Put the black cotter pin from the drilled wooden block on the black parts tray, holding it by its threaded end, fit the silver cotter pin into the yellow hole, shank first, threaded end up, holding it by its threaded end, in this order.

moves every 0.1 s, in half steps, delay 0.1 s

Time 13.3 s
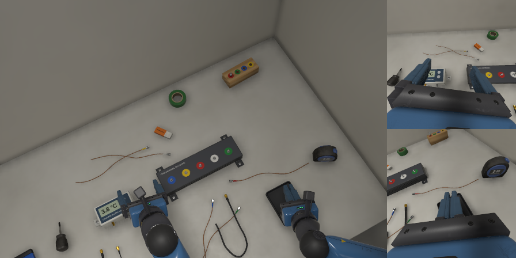C566 R555811335487558580599500516005e640774268 L444786329461560570592520535094e506782225

hold
hold
R500510500
R498522499
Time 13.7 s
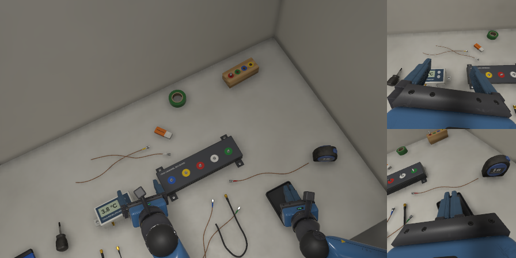C566 R555812335487558580599500516005e640774268 L445786329461559570592520535094e506782225

R500524500
R500518500
R500512500
R500508500500500500527
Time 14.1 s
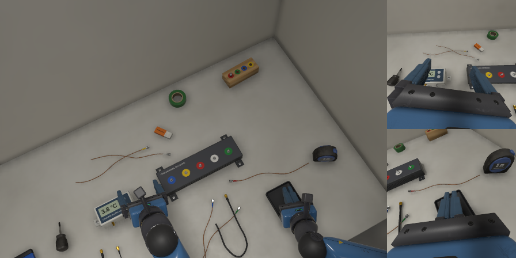C566 R555816335487558580599500516005e639774268 L445786329461559570592520535094e506782225

R500504500
hold
hold
hold
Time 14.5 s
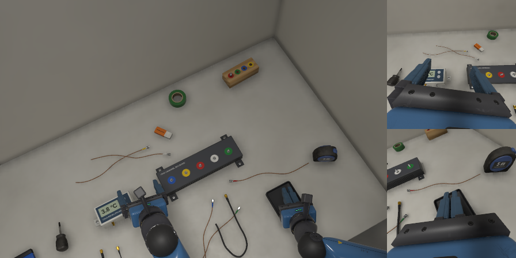C566 R555817335487558580599500516014e639774268 L445786329461559570592520535094e506782225

hold
hold
hold
R501484498
R500466500
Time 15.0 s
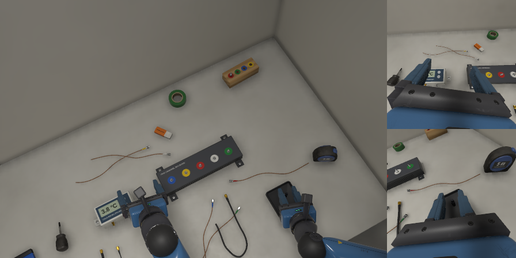C566 R555817335487558580599500516032e639774268 L445786329461559570592520535094e506782225

R494446511
R489432524500500500504
R477446553
R467468580502502501507
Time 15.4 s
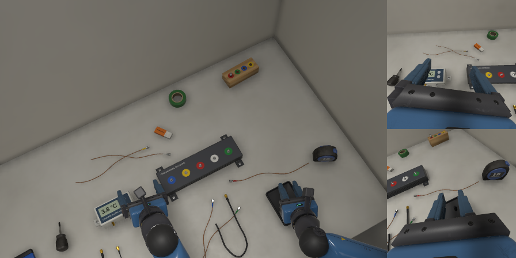C566 R554806337487559580599500516032e637775265 L445786329461559570592520535094e506782225

R461484594503504500500
R461492598503502500503
R461498598
R462498597502502501504
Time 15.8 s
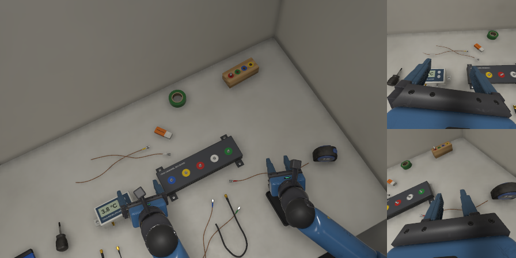C566 R546801357488558581599500514042e616783263 L444786329461559570592520535094e506782225

R461496594
R459496594503502500503
R459498594
R460498595500502500503
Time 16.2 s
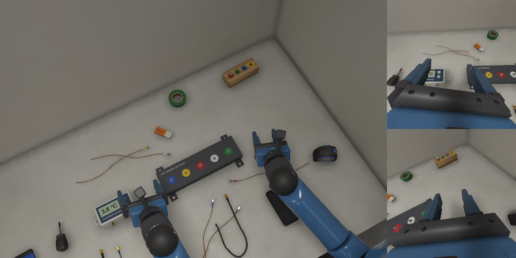C566 R537801378489557582599500513049e598787275 L445786329461559570592520535094e506782225

R459498597502502501500
R459498597502502501503
R459498594502502501500
R460498593502502501505
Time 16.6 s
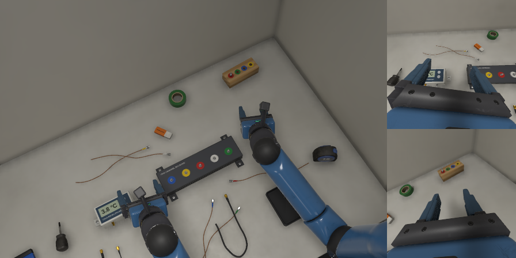C566 R529800400491556582599500511055e583786292 L445786329461559570592520535094e506782225

R461502591503502500500
R461504588
R469512574500502500500
R476520557
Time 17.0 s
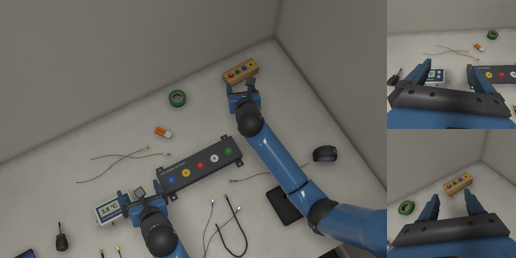C566 R520800421492554584600500510060e572780308 L444786329461559570592520535094e506782225

R485526536
R491526518
R495516506
hold
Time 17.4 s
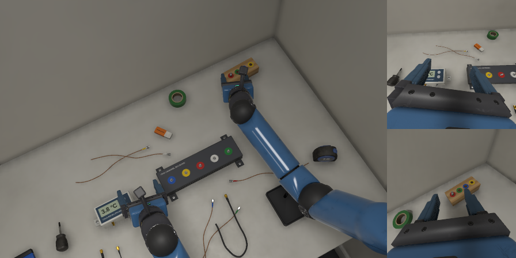C566 R517805431493555583600500509060e567776316 L444786329461559570592520535094e506782225

hold
R499506512500500500470
R498512526
R495518536
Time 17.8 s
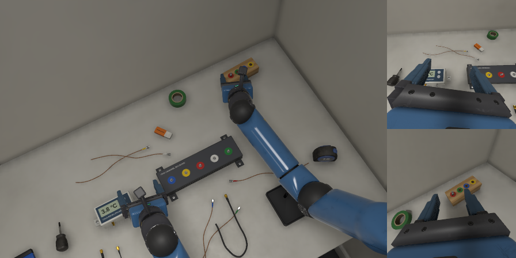C566 R516806432493554584600500509060e567775317 L445786329461559570592520535094e506782225

R495522539
R497522530
R499520522
R499518512
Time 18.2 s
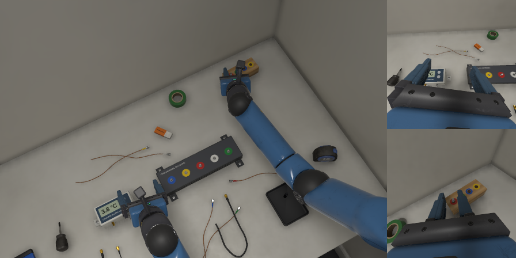C566 R516811440493555583600499509030e564770324 L444786329461560570592520535094e506782225

R500516507
R500510503
hold
hold
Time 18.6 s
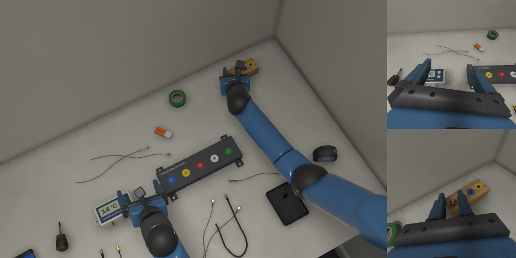C566 R515814442493554584600500509030e563768327 L445786329461559570592520535094e506782225

hold
hold
R502498501502500501470
hold
hold
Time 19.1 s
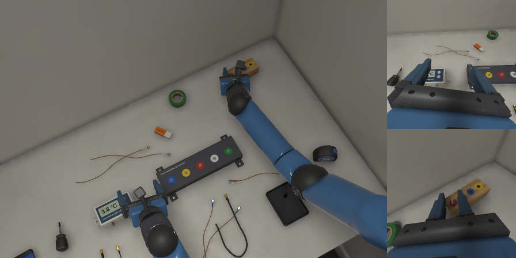C566 R516814442492554584600500509030e563768327 L444786329461559570592520535094e506782225

hold
hold
hold
hold
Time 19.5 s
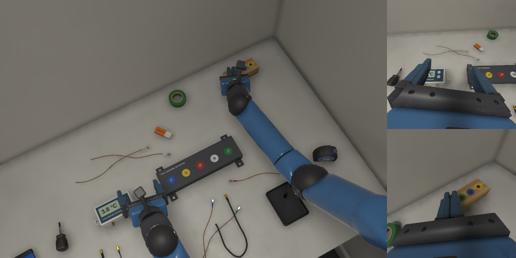C566 R516814442492554584600500509005e563768327 L445786329461559570592520535094e506782225

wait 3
R501490498
R501478498
R500464500
R502452501
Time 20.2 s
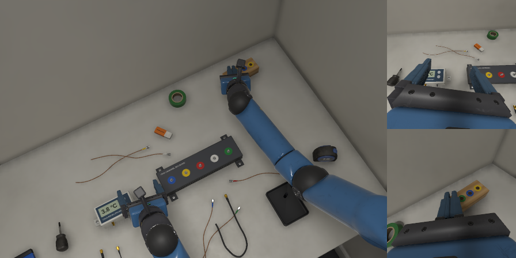C566 R516811442492554584600500509005e563769326 L444786329461559570592520535094e506782225

R511452506
R522460514
R542478527
R561496536
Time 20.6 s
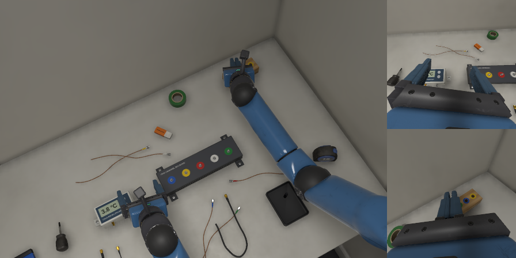C566 R519802444492554584600500509005e565769326 L444786329461559570592520535094e506782225

R561502536
R550504530
R536510522
R523516513
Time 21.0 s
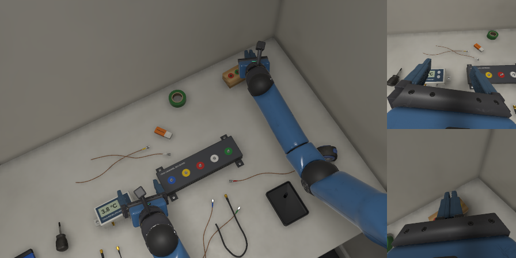C566 R532803452492554584600500509005e569769329 L445786329461559570592520535094e506782225

R511518506
R504518501
R500510500
hold
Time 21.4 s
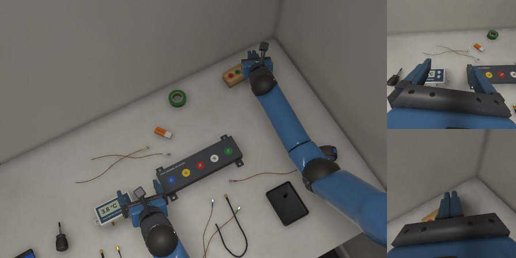C566 R534807453492554584600500509005e571768331 L444786329461559570592520535094e506782225

hold
R501500498
hold
R500502500
R500504500
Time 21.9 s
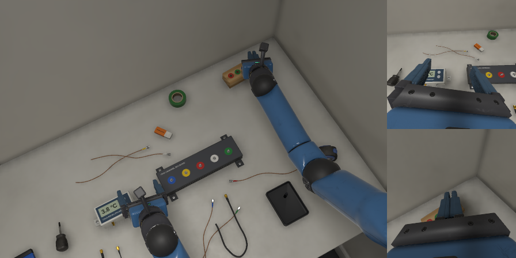C566 R534807453492554584600500509005e571768331 L444786329461559570592520535094e506782225

R500504500
R501506498
R501508498
R501508498
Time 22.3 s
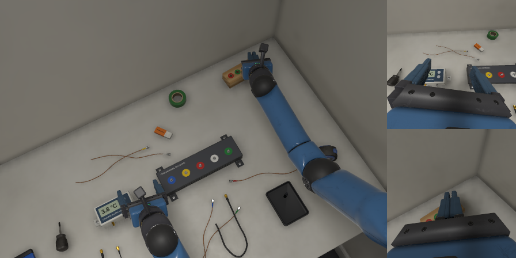C566 R534809453492554584600500509005e570768331 L445786329461559570592520535094e506782225

R500504500
hold
hold
hold
R500506500
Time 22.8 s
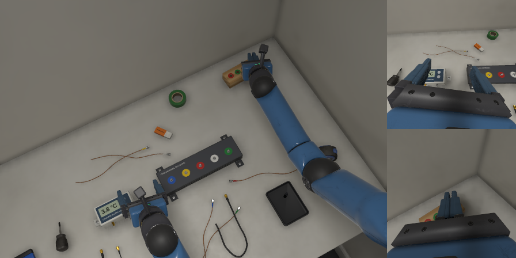C566 R534810453492554584600500509005e570768331 L445786329461559570592520535094e506782225

R500514500
R500518500
R501516498
R501512498
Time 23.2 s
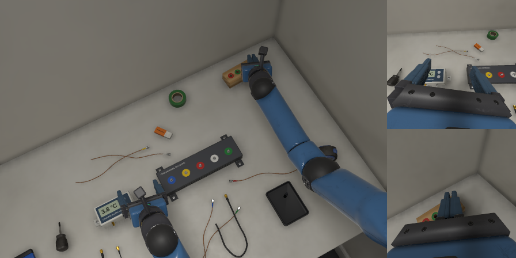C566 R534813453492554584600500509005e570768331 L445786329461559570592520535094e506782225

R500508500
hold
hold
R500498500500500500535
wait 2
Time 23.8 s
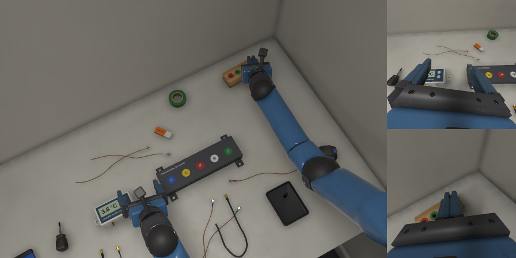C566 R534814453492554584600500509005e570767332 L444786329461559570592520535094e506782225

hold
hold
hold
hold
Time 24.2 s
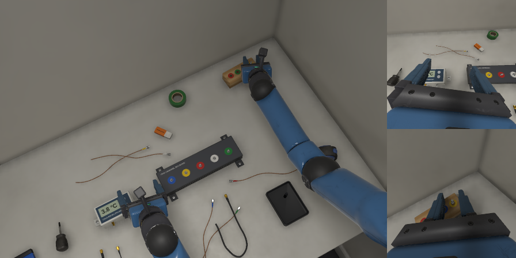C566 R534814453492554584600500509040e570767332 L445786329461559570592520535094e506782225

hold
R501498498
R501486496
R501470488500500500516
R502454471
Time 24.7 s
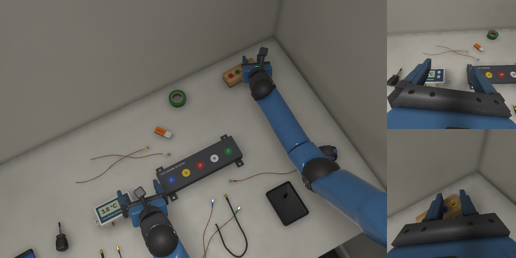C566 R534812452492554584600500509040e570768331 L444786329461559570592520535094e506782225

R504444455500500500532
R506446449
R506456452500500500535
R503468462
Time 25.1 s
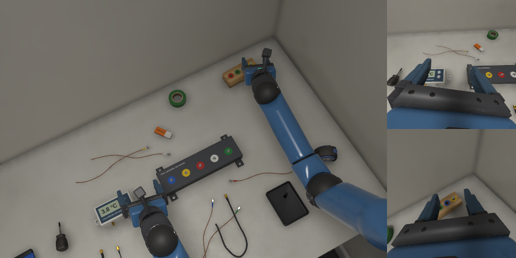C566 R535801443492554584600500509067e573774322 L445786329461559570592520535094e506782225

R502478474
R501490488
hold
R500500500
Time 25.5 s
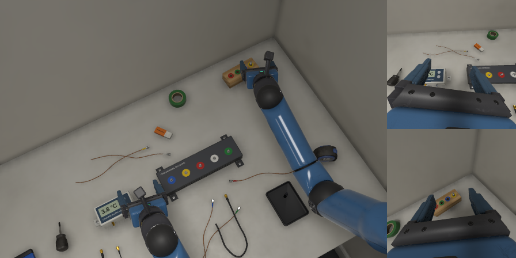C566 R535797438492554584600500509080e575777318 L445786329461559570592520535094e506782225

hold
hold
hold
hold
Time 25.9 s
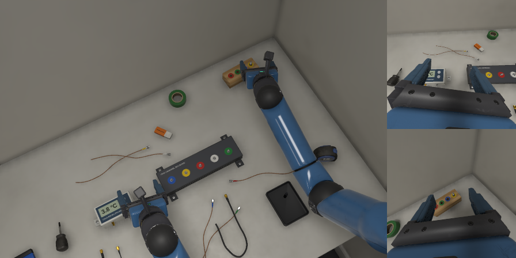C566 R535797438492554584600500509080e575777318 L445786329461559570592520535094e506782225

hold
hold
hold
hold
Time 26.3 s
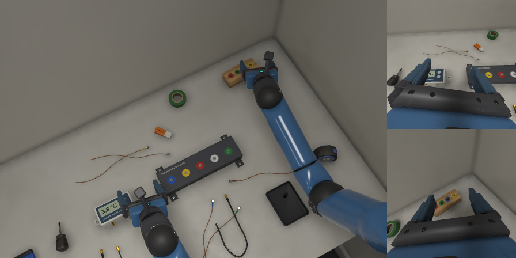C566 R535797438492554584600500509080e575777318 L445786329461559570592520535094e506782225

done
